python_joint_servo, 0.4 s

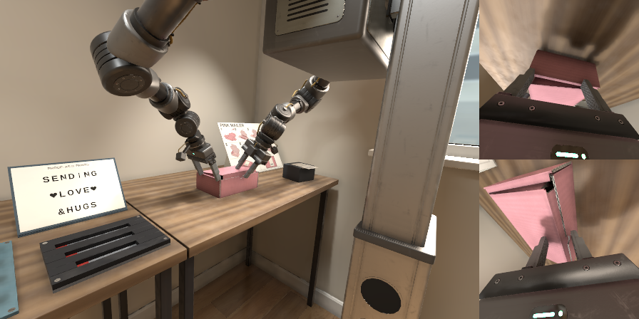R joints 53 35 -106 114 -22 -60 39, 412 -123 87, 46 24 -85, -88 4 -47, 45. L joints 56 16 -87 80 -54 -14 48, 469 5 81, -2 -44 -90, 100 -4 -1, 92. Torso joints 916. Base. Camera -147 540 299, 64 -74 -19, -75 -66 5
right.servo_j([0.923, 0.603, -1.858, 1.997, -0.386, -1.040, 0.679])
right.gripper.move(0.045)
left.servo_j([0.973, 0.278, -1.521, 1.389, -0.939, -0.249, 0.842])
left.gripper.move(0.092)
torso.move(0.916)
base.move(0.000, 0.000, 0.000)

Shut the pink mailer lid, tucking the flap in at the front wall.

right.servo_j([0.902, 0.594, -1.877, 1.941, -0.309, -1.008, 0.615])
left.servo_j([0.963, 0.262, -1.539, 1.351, -0.928, -0.259, 0.821])
torso.move(0.914)
